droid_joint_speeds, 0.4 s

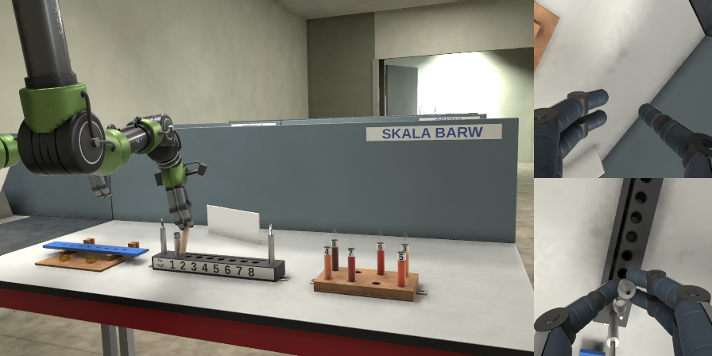R joints -36 2 96 -7 -61 169, 472 13 120, 10 -22 -97, -73 -68 8, 6, tips 0 -11 145, 12 12 146, -12 12 147. L joints 24 -16 111 -39 -34 -124, 465 443 166, 44 25 -87, 47 76 45, 30, tips 0 24 145, 12 -23 147, -12 -23 147. Torso joints 767. Base. Camera -157 -962 363, 67 73 -12, 73 -68 -4

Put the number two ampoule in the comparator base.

[-0.16, -0.09, 0.03, -0.28, 0.16, -0.09, 1.00, 0.000, -0.002, 0.000, 0.000, 0.000, 0.000, 0.000, -0.003, -0.003, 0.00, 0.00, 0.00, 0.00, 0.00, 0.00, 0.76, 0.000, 0.000, 0.000, 0.000, 0.000, 0.000, 0.000, 0.000, 0.000, 0.000, 0.000, 0.000, 0.000]
